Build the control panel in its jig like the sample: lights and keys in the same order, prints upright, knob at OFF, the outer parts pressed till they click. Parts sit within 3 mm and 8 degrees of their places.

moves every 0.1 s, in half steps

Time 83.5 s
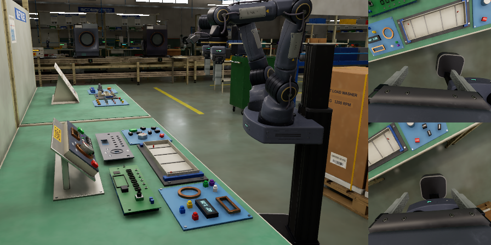C514 R526541659500600500503500600110e577472718 L528540565500600500503500600110e603472587

R503498501 L503498501
B502503503
B508510509
B515520518
B522530526
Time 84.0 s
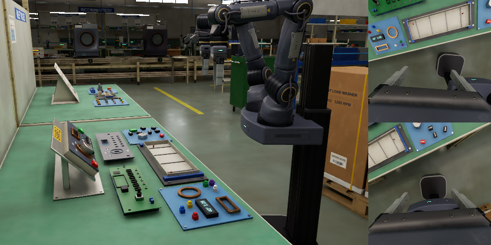C514 R523541652500600500500500600110e572472712 L528539559500600500500500600110e602472582

L499502496 B528538533
B532545540
R500500500 B535550544
B537552546
B537552546
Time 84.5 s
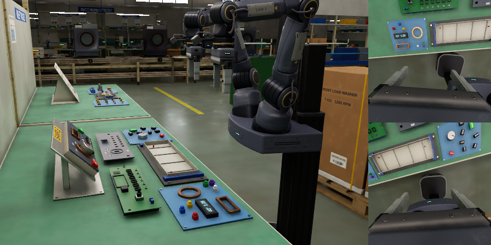C514 R508541608500600500483500599110e549472680 L528540517500600500483500599110e597472556

B536551545
B532545540
B528538535
B523532529
B516523520
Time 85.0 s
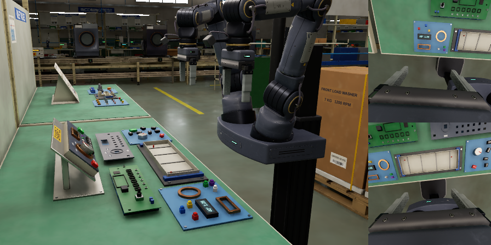C514 R501541574500600500471500596110e531472646 L533540485500600500471500596110e597472531

B509513511
hold
hold
hold
R501500497
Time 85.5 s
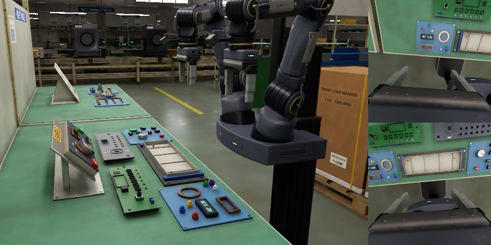C514 R501541569500600500469500595110e529472642 L535540481500600500469500595110e598472527

hold
hold
hold
R492498507500504500500 L489512504
R477500513500508500460 L469532508500500500460
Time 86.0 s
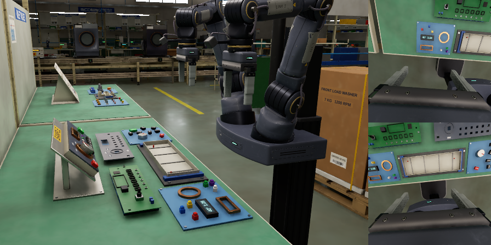C514 R500541569500600500471500596110e529472641 L533542481500600500469500595110e597472526

R446506526500518500460 L432560512500500500460
R419514539500528500460 L398580515500500500460
R399532549500534500460 L376592519
R391550552498536501460 L368592520498500501460
R390560552498538501460 L368592520499500503460
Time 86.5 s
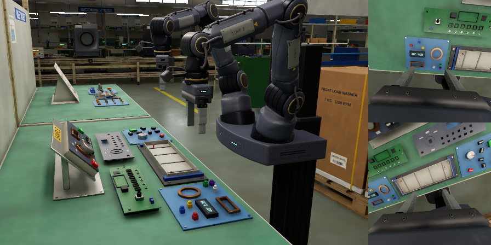C514 R475550580501600500499500600059e522475642 L503565485501600500469500595071e573478514

R391560552501538502460 L370590519499498503460
R391562552501538502473 L370590519499498503472
R391562552499538503500 L370590519
R395562550499536503500 L372592519
R403562547500534500500 L376592517
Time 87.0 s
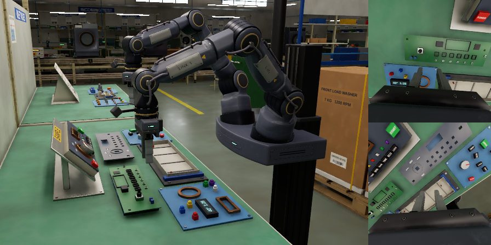C514 R445567593500600500533500594024e508483638 L467590490501600501468500595036e540498510

R422560537500528500500 L397588513
R448552525501518502500 L428578509
R477532513499508503500 L461552505
R492518507499504503500 L484528502
L497508499
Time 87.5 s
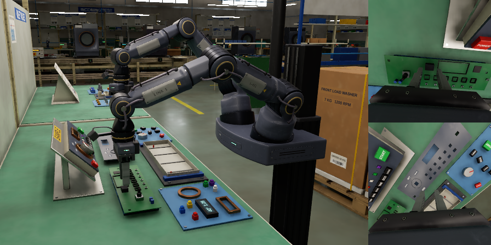C514 R435578598500600500545500589024e499491636 L453606492500600500468500595036e524518512

R501500502500500500500
L502498499
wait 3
R504498500
L503496503
hold
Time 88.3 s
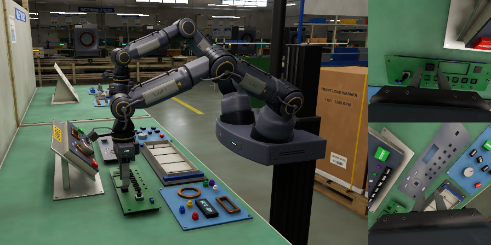C514 R435578598500600500545500589024e499491636 L453606492500600500468500595036e524518511

hold
hold
R503498501 L501504502
L499512503
L500520500
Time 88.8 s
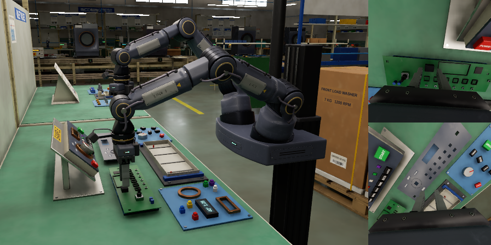C514 R435578598500600500545500589024e499491636 L453608492500600500468500595036e523519512

L500524500
L503518501499500498500
L503510501
hold
hold
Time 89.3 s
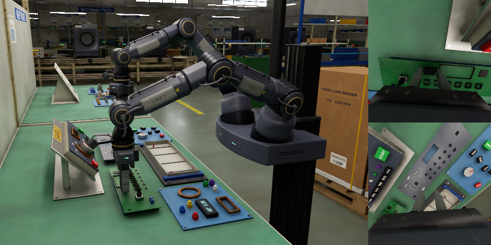C514 R435578598500600500545500589024e499491636 L453612492501600500468500595036e522522512

L503498501501500502481
hold
hold
hold
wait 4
R504498511 L502486506
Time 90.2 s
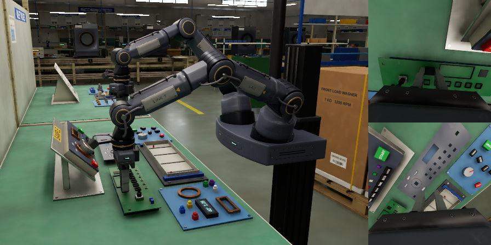C514 R435578598500600500545500589024e499491636 L453612492500600500468500595025e522521511

R507498528500500500540 L504476511
R513498559500500500540 L515470533
R521498591500500500540 L525474557
R524498609500500500540 L531484578
R526500619500500500540 L535494589
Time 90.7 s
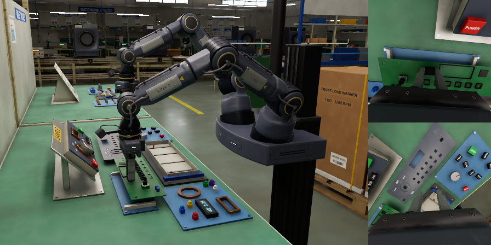C514 R439578616500600500545500589043e504486647 L457606503500600500468500595025e526510515

R525502617500500500540 L538498590
R526506619500500500540 L539498592
R528522618500500500538 L539496594
R528538618 L539496594e508470531
R526550614 L539498594500500500500e506474532
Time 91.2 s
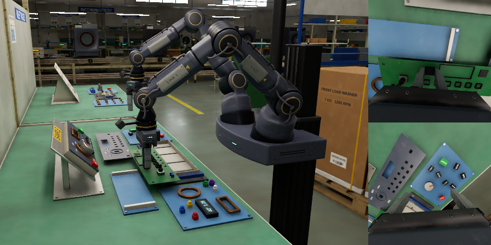C514 R446583648500600499545501589110e511481662 L467606528500600500468500595025e529499524

R523554607 L539498594
R520552583 L538498590
R515548559 L537498588
R508530531 L533498577
R505516513 L528498564
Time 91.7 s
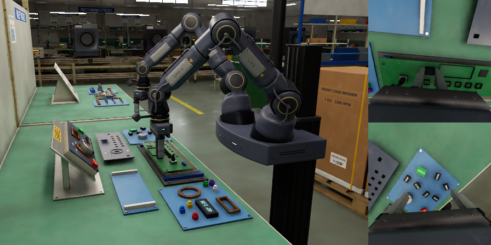C514 R450596668500600499545501589110e509485669 L477606552500600499468501595025e531493535

L520504539
L512508519
R501498497 L505508507
L503504501
hold
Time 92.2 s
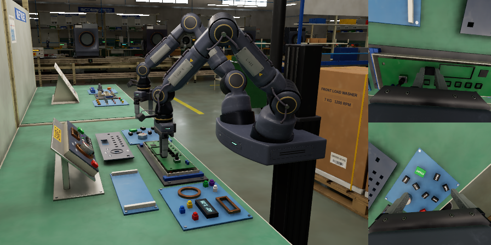C514 R450597669500600500545501589110e508485669 L479608558500600500468500595025e530492539

hold
L502498499
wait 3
L501498497
R501498497
hold
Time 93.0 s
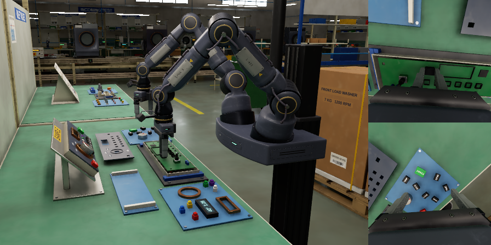C514 R450597669500600500545501589110e508485669 L479608558500600500468500595025e530493539

L504498499
hold
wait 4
L501500502501500502500
L501502502503500501500
L502508499
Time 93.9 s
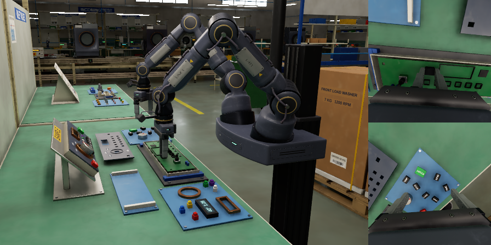C514 R450597669500600500545501589110e508485669 L479609558499600500468499595025e530493538

L502512499
L502514499
L502512499
L502510499
L502508499
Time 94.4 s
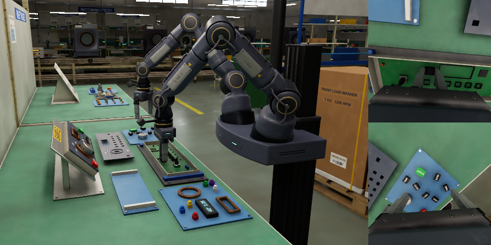C514 R450597668500600500545501589110e508485669 L479613558500600500468499595025e528495539

L502504499501500502500
hold
hold
L502504499501500502510
L502504499501500502507
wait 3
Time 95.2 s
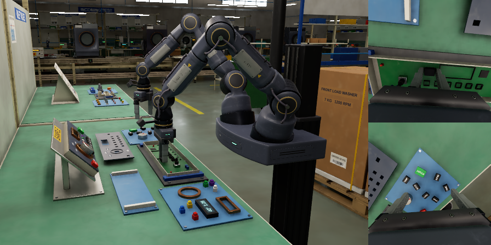C514 R450597668500600500545500589110e508485669 L479613558499600501468499595032e527495539

hold
L504496499
L504486499
L504476499
L506476489
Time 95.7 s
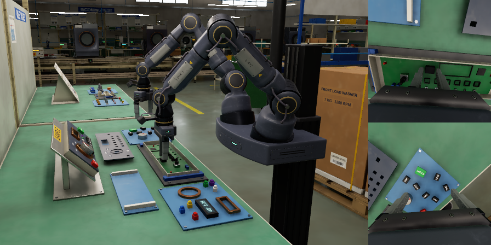C514 R450597669500600500545501589110e508485669 L480610558499600501468499595032e529493538

L512482471500500500540
L525490434500500500540
R504498499 L541496402499500498540
L546498383500500500540
L547498380500500500540
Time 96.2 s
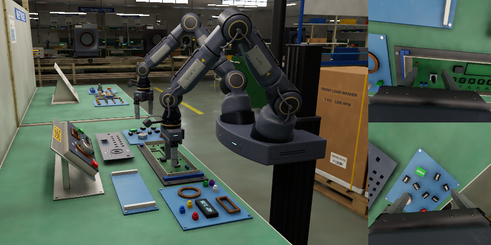C514 R450597668500600500545501589110e508485669 L488608535499600501468499595070e537490527

L550500372500500500539
L550500372
L549498375497500499500
L548498378
L549500379
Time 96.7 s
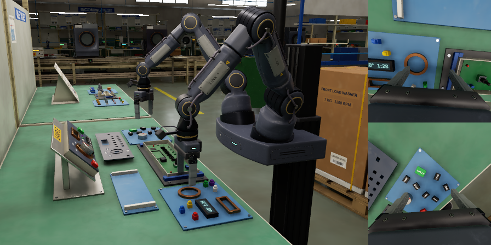C514 R450597668500600500545501589110e508485669 L501608501500600500468500595101e550490511

L549500379
L546498378
L545500385
L539506407
L527510433
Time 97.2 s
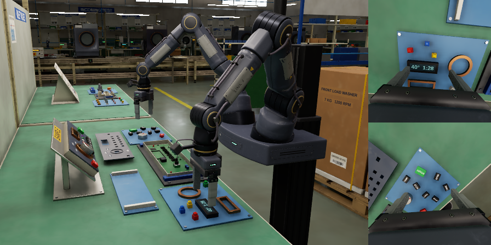C514 R450597668500600500545500589110e508485669 L513609471500600500468500595101e560494500

L516508464e507516480
L507504484e504510488
L503502497
hold
hold
hold
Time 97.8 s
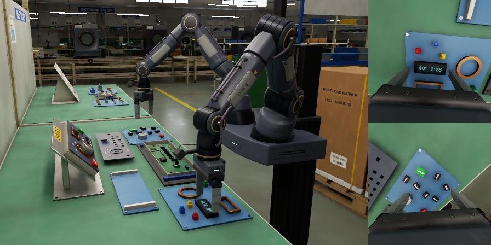C514 R450597668500600500545500589110e508485669 L514611468500600500468500595101e561496497

hold
hold
L501498502
L499498503
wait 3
L503504501
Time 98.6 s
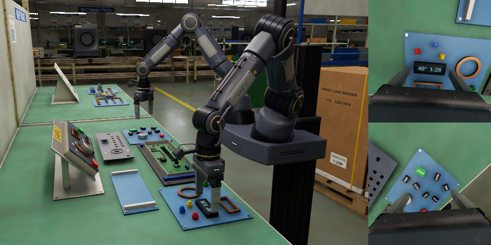C514 R450597668500600500545500589110e508485669 L514611468500600500468500595101e561496497

L503510501
L503518501
L500520500
L500514500
L503506501
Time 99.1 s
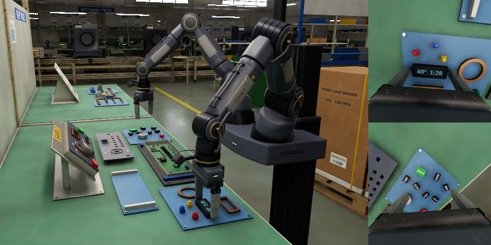C514 R450597668500600500545500589110e508485669 L513615468500600500468500595101e559498496

L503502501
hold
L501500502502500499482
hold
hold
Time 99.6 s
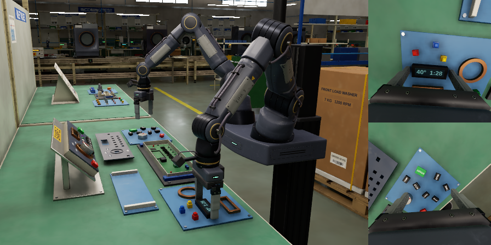C514 R450597668500600500545500589110e508485669 L514616468500600501468499595101e559499495

hold
hold
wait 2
L502498499498500501492
hold
hold
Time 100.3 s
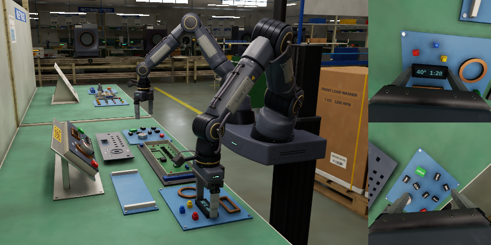C514 R450597668500600500545500589110e508485669 L514615468500600500468500595089e559498495

L500482504
L497466514
L485452545
L473450578
L461464604
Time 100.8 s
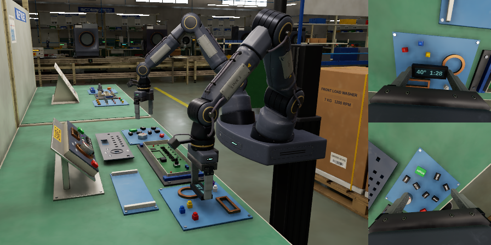C514 R450597668500600500545500589110e508485669 L509606480500600500468500595089e560492501

L458484618
L457496620
L454500624
L455500625
L454498624
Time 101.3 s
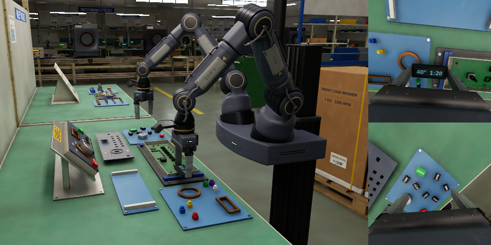C514 R450597668500600500545500589110e508485669 L497605513500600499468501595089e550488514

L457498620
L457498620
L455498621e452510551
L455498619
L457500618
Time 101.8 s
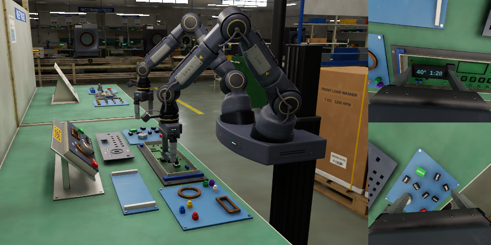C514 R450597668500600500545500589110e508485669 L484605546500600499468501595089e537489529

L458500618
L458502618
L461506608
L472516580
L483524550
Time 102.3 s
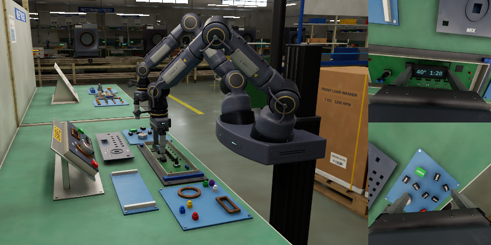C514 R450597669500600500545501589110e508485669 L474608574500600499468501595089e526495547

L491522525
L498512507
L502504499
hold
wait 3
L503498497
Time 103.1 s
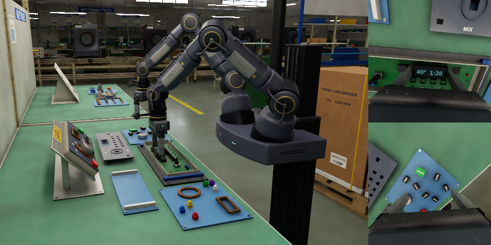C514 R450597669500600500545501589110e508485669 L473610576500600500468500595089e523497549

hold
hold
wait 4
L502500499500498500500
L502504499501498502500
L502508499
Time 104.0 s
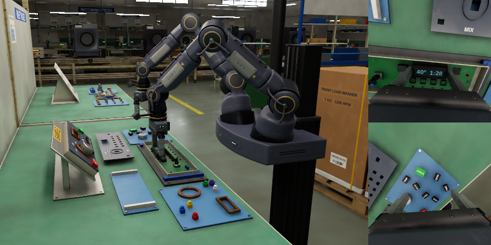C514 R450597669500600500545501589110e508485669 L473611575499600500467500594089e523498549

L504510499
L504510499
L504508499
L502504499
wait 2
L502502499500500500510
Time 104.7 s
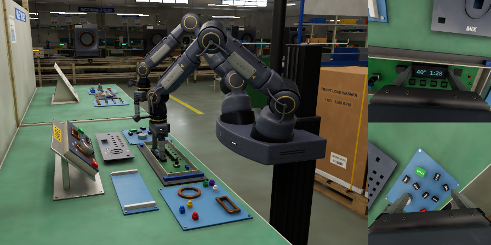C514 R450597669500600500545501589110e508485669 L473613575499600500467500594089e522499549

L502502499500500500506
hold
hold
L504490499
L504476499
